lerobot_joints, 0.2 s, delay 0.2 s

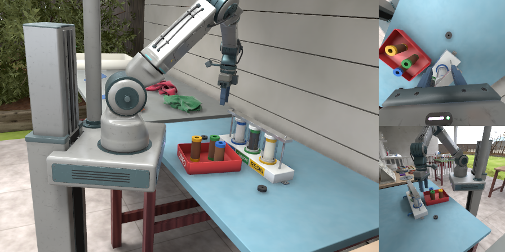R joints -16 41 50 97 -36 59 -83, 396 404 207, -1 0 -100, 33 94 0, 47. Torso joints 545. Base. Camera 240 -913 557, 1 94 -34, 100 1 7
{"j1.pos": -15.5, "j2.pos": 41.3, "j3.pos": 50.1, "j4.pos": 97.3, "j5.pos": -35.7, "j6.pos": 59.2, "j7.pos": -82.6, "grip.pos": 43, "t1.pos": 545.0, "forward.pos": 0.0, "left.pos": 0.0, "turn_left.pos": 0.0}

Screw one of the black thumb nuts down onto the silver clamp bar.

{"j1.pos": -23.1, "j2.pos": 47.5, "j3.pos": 50.4, "j4.pos": 96.9, "j5.pos": -42.2, "j6.pos": 57.0, "j7.pos": -89.3, "grip.pos": 43, "t1.pos": 545.0, "forward.pos": 0.0, "left.pos": 0.0, "turn_left.pos": 0.0}
